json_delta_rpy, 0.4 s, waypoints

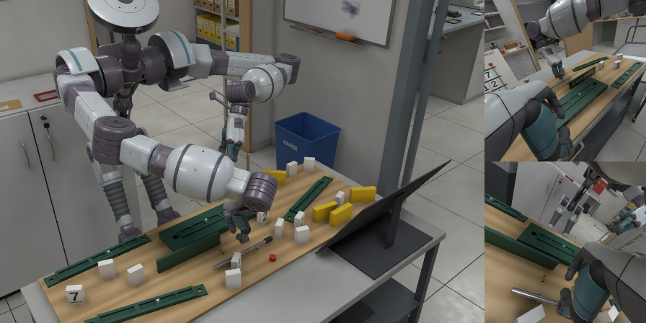R 801 -24 83, 3 2 -100, -98 19 -2, 7, tips 24 39 133, 26 78 135, 9 54 93. L 512 128 161, -15 -31 -94, -93 37 3, 8, tips 24 -38 133, 26 -79 135, 9 -54 93. Base. Camera 1683 -665 988, -69 52 -51, 60 80 0

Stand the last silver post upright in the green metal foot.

{"right": {"position": {"x": 20.4, "y": 17.3, "z": -38.5}, "rotation": {"roll": -0.5, "pitch": -0.7, "yaw": 7.4}, "thumb": {"thumb_x": -0.1, "thumb_y": 0.0, "thumb_z": 0.0}, "index": {"index_x": 0.0, "index_y": 0.2, "index_z": 0.1}, "middle": {"middle_x": 0.0, "middle_y": 0.4, "middle_z": -0.1}}, "left": {"position": {"x": -5.1, "y": -41.5, "z": -18.4}, "rotation": {"roll": 18.4, "pitch": -9.2, "yaw": -19.8}, "thumb": {"thumb_x": 0.0, "thumb_y": 0.2, "thumb_z": 0.0}, "index": {"index_x": -0.3, "index_y": -0.5, "index_z": 0.0}, "middle": {"middle_x": 0.0, "middle_y": -0.2, "middle_z": 0.0}}, "base": {"forward": -0.1, "left": 0.0, "turn_left": 0.0}}
